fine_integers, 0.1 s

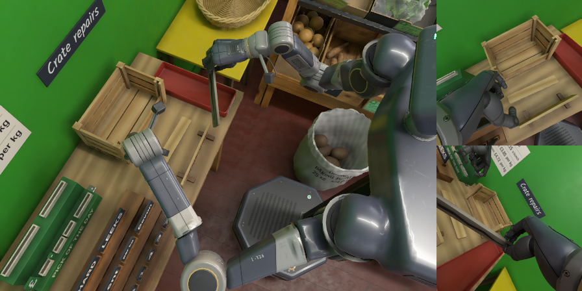R 516 -177 1064, 43 -5 -90, 78 52 34, 3, tips 15 36 124, 23 54 125, 6 54 125, -10 42 56, -22 42 51. L 576 123 1026, -33 -27 -91, -94 8 32, 30, tips 16 -16 107, 16 -78 108, 6 -43 74, -10 -40 66, -21 -39 60. Camera 327 400 1883, 9 -38 -92, -93 -36 6
51615,-17711,106360,13367,23632,2406,287,1495,3621,12423,2343,5426,12504,599,5390,12505,-1031,4203,5617,-2179,4167,5091,57647,12298,102623,18788,-19445,-498,3020,1577,-1554,10701,1595,-7800,10768,599,-4348,7393,-1005,-4033,6594,-2121,-3892,6001

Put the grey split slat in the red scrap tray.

53208,-18666,106238,12149,24971,1170,0,1691,5351,11762,2188,4690,12192,534,4440,12027,-1053,4224,5606,-2104,4091,5125,58042,11655,99520,18992,-19876,796,3048,1611,-1498,10673,1594,-7787,10765,572,-4363,7342,-1010,-4043,6599,-2090,-3883,5999
